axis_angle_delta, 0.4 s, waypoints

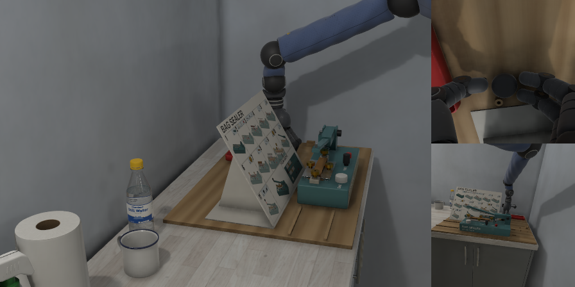R 914 -406 29, -4 0 -100, -100 -6 4, 45, tips 0 -35 159, 15 33 160, -15 33 160. Base. Camera 119 1112 657, 54 -78 -32, -83 -56 -3

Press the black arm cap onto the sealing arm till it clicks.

position: 0.1 -0.1 0.0; gripper: 2.7; thumb: 0.0 0.7 0.0; index: 0.0 -1.0 0.0; middle: 0.0 -1.0 0.0
base: 0.0 0.0 0.0
